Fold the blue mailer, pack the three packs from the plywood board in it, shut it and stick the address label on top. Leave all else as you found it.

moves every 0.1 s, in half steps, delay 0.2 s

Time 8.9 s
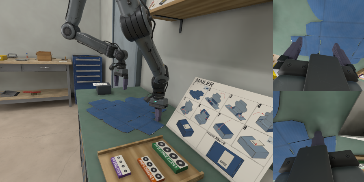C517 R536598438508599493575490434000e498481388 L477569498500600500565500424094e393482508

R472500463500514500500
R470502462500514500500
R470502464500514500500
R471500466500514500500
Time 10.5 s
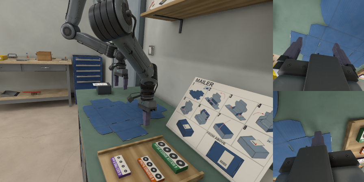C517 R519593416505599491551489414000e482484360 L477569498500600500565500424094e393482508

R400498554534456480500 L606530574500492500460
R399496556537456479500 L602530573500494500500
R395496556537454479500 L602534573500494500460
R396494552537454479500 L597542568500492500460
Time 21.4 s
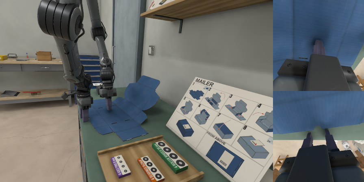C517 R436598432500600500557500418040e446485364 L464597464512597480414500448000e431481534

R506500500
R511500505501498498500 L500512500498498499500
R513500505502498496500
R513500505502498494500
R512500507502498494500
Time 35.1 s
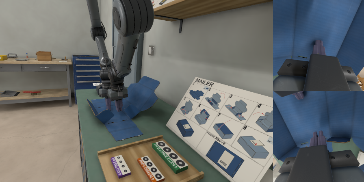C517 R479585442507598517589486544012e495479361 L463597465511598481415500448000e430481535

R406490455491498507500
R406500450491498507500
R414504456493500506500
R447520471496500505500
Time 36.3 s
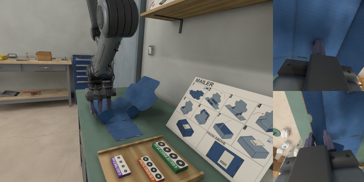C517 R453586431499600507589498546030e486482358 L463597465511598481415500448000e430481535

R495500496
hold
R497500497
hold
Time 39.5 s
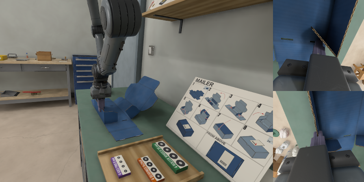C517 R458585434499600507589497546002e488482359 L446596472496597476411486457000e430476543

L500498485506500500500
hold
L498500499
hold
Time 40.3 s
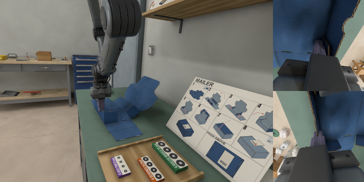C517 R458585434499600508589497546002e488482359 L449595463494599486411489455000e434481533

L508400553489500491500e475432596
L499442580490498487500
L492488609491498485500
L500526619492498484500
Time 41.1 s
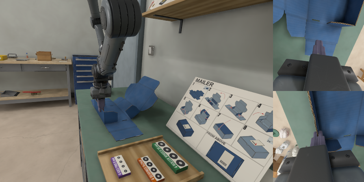C517 R458585434499600508589497546002e488482359 L454581500512595471411497455000e421457565

L588556554488500493500e556532469
L573542522488500493500
L536528491490500494500
L499514476497498492500
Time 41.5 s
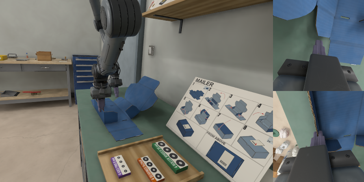C517 R458585434499600508589497546002e488482359 L470592513519591463411500454000e429462561

L471502475504494491500
L461496473507492488500
L462494471509490484500
L465494464508490482500
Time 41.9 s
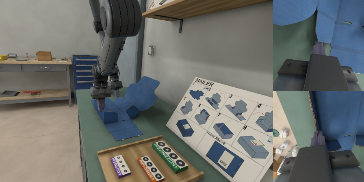C517 R458585434499600508589497546002e488482359 L472596510525588460412504453000e429466557

L469494459508490482500
L482496464503494488500
hold
hold
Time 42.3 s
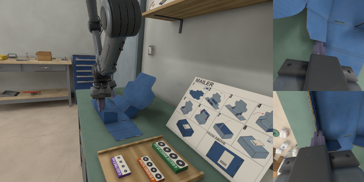C517 R458585434499600507589497546002e488482359 L464594505540587470418519447000e419466556

L502500494
hold
L501498492500498500500
L500488480503496497500
L499478465505496493500
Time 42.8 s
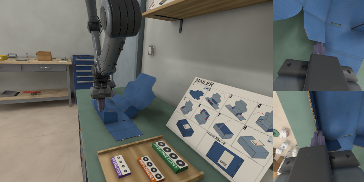C517 R458585434499600508589497546002e488482359 L465594503541586470418520446000e418467555

L507478457509496493500
L513482458513496495500
L513486458513498499500
L511492457513498505500e517516481
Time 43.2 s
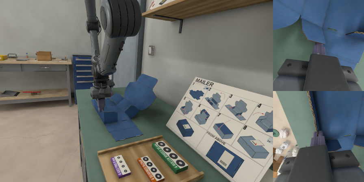C517 R458585434499600508589497546002e488482359 L465591498544586475420525445000e416468554

L513498458516500509500
L515506459520500510500
L517512464521500511500
L519518469523500512500
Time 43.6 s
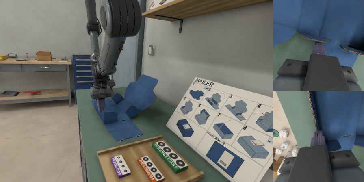C517 R458585434499600508589497546002e488482359 L468589489542589485420529447000e418471550

L524520480521500511500
L522522483518500510500
L523520486512500507500
L524516484509500504500
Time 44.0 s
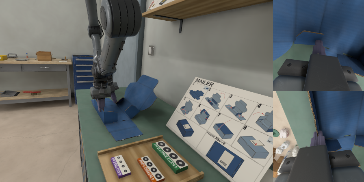C517 R458585434499600508589497546002e488482360 L471592482536593498418530451000e424478540

L515508491
hold
hold
hold
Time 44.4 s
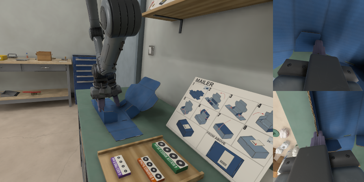C517 R458585434499600508589497546002e488482360 L476595479531595507417531454000e428481533

L479458498486502512530
L460414497473504523500
L466392508477504525500e458454580
L482396512487504525540e476466553
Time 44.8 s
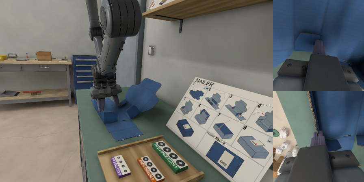C517 R458585434499600508589497546002e488482360 L475592478528596503415526453000e426480536

L501432535495504528540
L506476559499504534540
L509510558500504532540
L511552537498502525532
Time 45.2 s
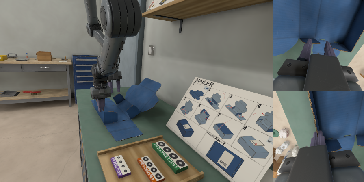C517 R458585434499600508589497546002e488482359 L470573480512599491412507454041e420473548

L505568513496500516500
L493534497497500507500
L480500492
L476488490
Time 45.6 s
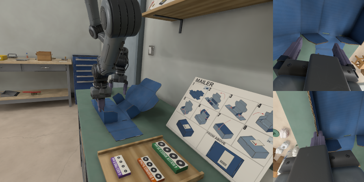C517 R458585434499600507589497546002e488482360 L473580490491599489411487456094e427476543

L474488489500500500476
L470488488501500498500
L469492485502500496460
L469498485504500495500
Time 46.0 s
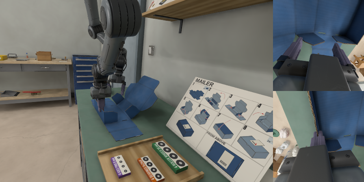C517 R458585434499600508589497546002e488482359 L468579488490599489411486456094e424476543

L473504487505500493460
L473508487503500493468
L474512489503500493500
L476516490502500494500
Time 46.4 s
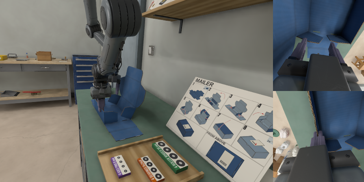C517 R458585434499600507589497546002e488482359 L463578485495600492411492455062e419475545

L474518489502500496500
L472516489503500497500
L474514489503500497500
L487512495501500498500
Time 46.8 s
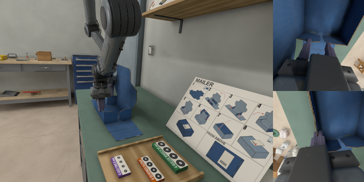C517 R458585434499600508589497546002e488482359 L458581482500600494411497455044e416474546

L490512498
L492512499499500502500
hold
hold
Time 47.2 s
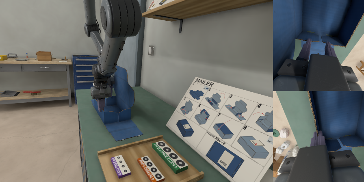C517 R458585434499600507589498546002e488482359 L456581482503600496411501455044e416474546

R496506498500500500528
R496502500
hold
R497498501500506500537
R497480501497528501500
R499460502497550501500
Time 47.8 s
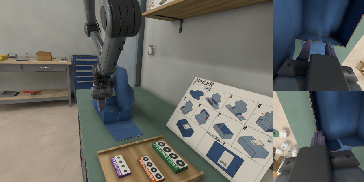C517 R458585434499600507589497546002e488482359 L456582482504600496411501454044e416474546

R501456498497562501500
R507460499497564503500
R519470495497564503500
R531482493497562501500
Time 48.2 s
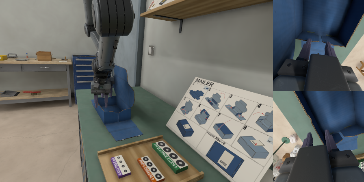C517 R458578434501600506599499515039e482482354 L456582482504600496411501454044e416474546

R539492490497562501500
R544496488497562501500
R546498489497564501500
R546498489497564501500
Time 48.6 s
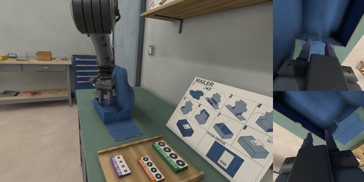C517 R465573433501600503594500467039e472481349 L456582482504600495411501454044e416474546

R544498488497562501500
R542506487497560503500
R534532490492548508500
R523562492490532513500
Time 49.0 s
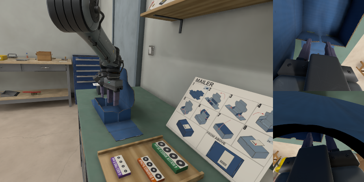C517 R475573431501600501568500427039e461481348 L456582482504600495411501454044e416474546

R511578494489516517500
R500580496487506521481
R496566498490502520500
R494548500494500515461
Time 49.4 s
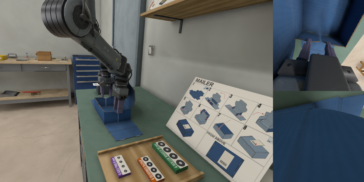C517 R481582429493600496546500411039e453485360 L456582482504600495411501454044e416474546

R494530500
R495516502
hold
hold
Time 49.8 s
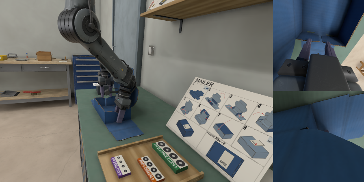C517 R480596429480597490545500411030e456487372 L456582482504600496411501454044e416474546

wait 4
R498500499
R497500501
hold
hold
R498502499 L491486496
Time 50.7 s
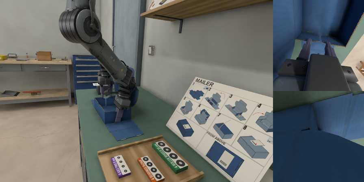C517 R480597429480597490545500411006e456488373 L456582482504600495411501454044e416474546

R498504499 L490462498498494504460
L489454515495470502460
L484462534492448503460
L475466546490440502500e449460535
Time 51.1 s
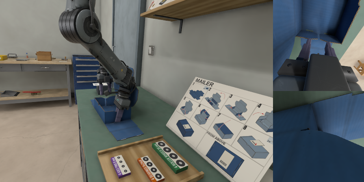C517 R480597429480597490545500411006e457488373 L455576481503600494413500450044e414473547

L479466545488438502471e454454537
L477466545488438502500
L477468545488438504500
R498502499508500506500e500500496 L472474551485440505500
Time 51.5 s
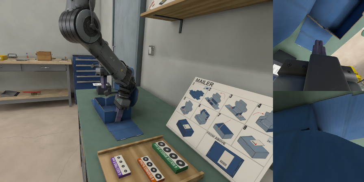C517 R480597429480597490545500411006e456488373 L450568491505599488445493417000e403465554

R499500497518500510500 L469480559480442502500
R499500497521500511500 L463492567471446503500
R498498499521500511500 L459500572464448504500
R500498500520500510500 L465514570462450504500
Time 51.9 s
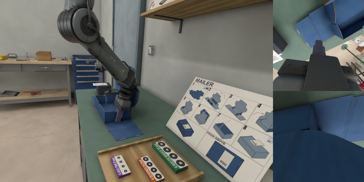C517 R480596429477597496545507411006e456487372 L444563501508598480482482403000e394451563

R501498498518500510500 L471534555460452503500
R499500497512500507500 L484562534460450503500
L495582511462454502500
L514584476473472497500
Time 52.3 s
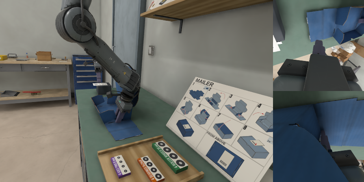C517 R480596429469594511544524414018e453487372 L436568517519588456523452415000e391441568

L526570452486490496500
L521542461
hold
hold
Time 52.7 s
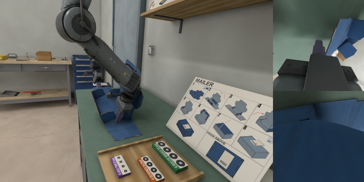C517 R480596429468594512544525414006e453487373 L439584512529579446537438430000e392457556

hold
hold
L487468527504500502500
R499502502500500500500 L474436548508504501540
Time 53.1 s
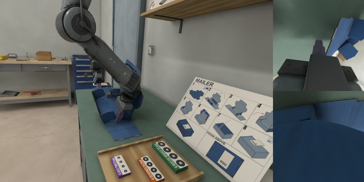C517 R480596429469594511544525414006e453487372 L439585510529579446537439430000e392459555

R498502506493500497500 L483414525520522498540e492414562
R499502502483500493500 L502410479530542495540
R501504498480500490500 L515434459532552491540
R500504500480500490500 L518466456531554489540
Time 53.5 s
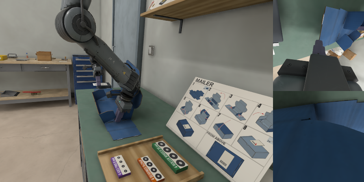C517 R480596429471595507545520413006e453487372 L436571515523585452528447420000e390447564

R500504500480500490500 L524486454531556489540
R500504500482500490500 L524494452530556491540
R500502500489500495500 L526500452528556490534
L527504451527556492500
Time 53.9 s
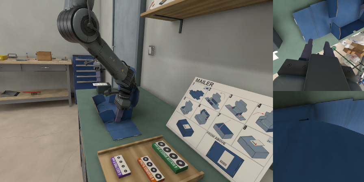C517 R480596429478597494546505411006e456487372 L440564507514592464493465407036e392444567

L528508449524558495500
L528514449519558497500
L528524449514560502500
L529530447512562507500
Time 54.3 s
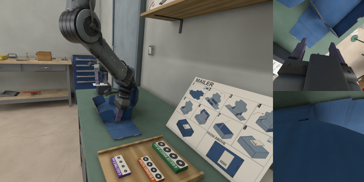C517 R480596429480597490546501411006e457488372 L447565494507598480446487417070e397455561

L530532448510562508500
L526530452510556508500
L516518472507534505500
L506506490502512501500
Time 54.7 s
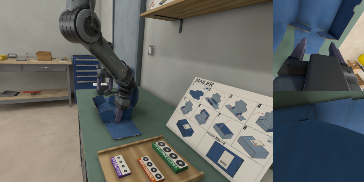C517 R480596429480597490546501411006e457488372 L452571484496599487417490445070e409470550

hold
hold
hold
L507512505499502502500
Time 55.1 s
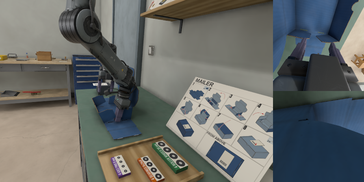C517 R480596429480597490545500411006e457488372 L454573480493599491410490458070e414474545

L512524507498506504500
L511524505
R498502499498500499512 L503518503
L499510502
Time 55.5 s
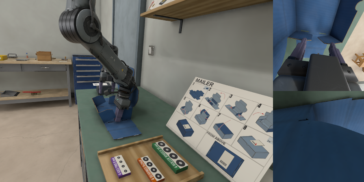C517 R480596429480597490545500411006e457488372 L456576481491599490409488460070e416475544

hold
hold
L500502500500500500484
R498500499499502502500 L502508501502500496500
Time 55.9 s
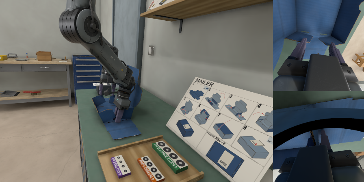C517 R480597429480597490545500411018e457488372 L456578482491599490409488460070e417476544

R496500498498506504500 L504514502504500491474
R494500500498508504500 L506518502505500489500
R494500500499506502500 L503518503505500489500
L501518503504500491500
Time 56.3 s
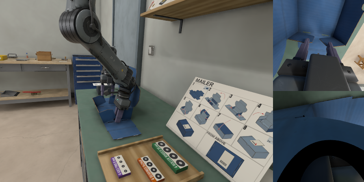C517 R479596429478597490543500410018e456488373 L457580482496600492409493460047e417475544

L501520503504498495500
L499520502503498497500
R501498498499500502482
L497518503500500500500
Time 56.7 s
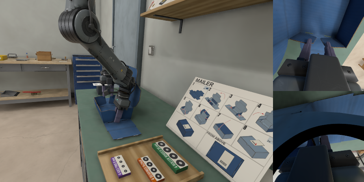C517 R479597429477597490541500409018e456487373 L458580482502600495409500460042e417474545

hold
hold
hold
hold
